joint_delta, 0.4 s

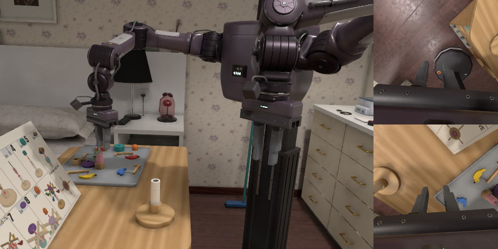R joints 101 48 -114 89 -74 7 125, 521 -282 194, 0 0 -100, 11 -99 0, 28. L joints 134 52 -133 110 -75 22 141, 457 280 308, 0 0 -100, 0 -100 0, 26. Torso joints 801. Base. Camera 982 582 520, -68 -69 -25, -72 69 4

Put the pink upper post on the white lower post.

R516539475379491535480500 B500500500
